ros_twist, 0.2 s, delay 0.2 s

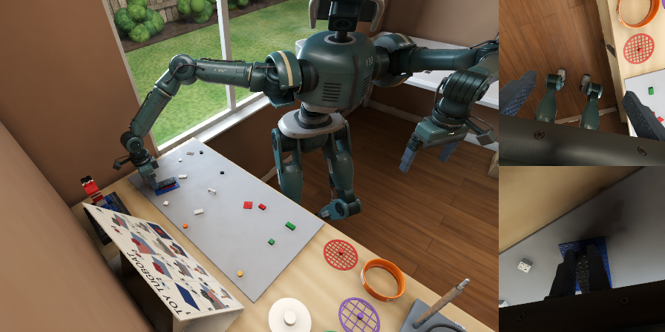R 46 -723 40, 5 8 -99, -97 -21 -7, 15. L 475 21 310, 0 0 -100, 0 -100 0, 110. Base. Camera 851 -540 797, -71 18 -68, 28 96 -4

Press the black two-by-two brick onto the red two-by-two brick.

right_twist: {linear: {x: 0.006, y: 0.012, z: -0.003}, angular: {x: 0.00, y: 0.00, z: 0.00}}
right_gripper: {position: 0.000}
left_twist: {linear: {x: 0.000, y: 0.000, z: 0.000}, angular: {x: 0.00, y: 0.00, z: 0.00}}
left_gripper: {position: 0.110}
cmd_vel: {linear: {x: 0.000, y: 0.000}, angular: {z: 0.00}}
